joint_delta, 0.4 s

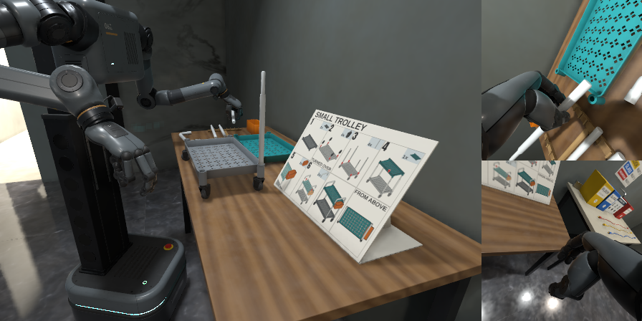R joints -43 67 10 130 31 -48 50, 396 -449 173, -1 0 -100, 97 -26 -1, 50, tips 17 13 123, 27 80 125, 6 80 125, -13 40 66. L joints -16 21 12 116 4 -73 1, 414 498 128, -15 30 -94, -97 -22 9, 7, tips 17 -35 123, 24 -57 124, 6 -60 124, -14 -43 56. Torso joints 695. Base. Camera 707 -908 413, -17 92 -35, 98 18 0

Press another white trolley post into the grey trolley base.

R500500500500500500500499t500500500i500500500m500500500r500501499 L463462369598346552514493t506466483i499518492m500517491r500500500 B500500500
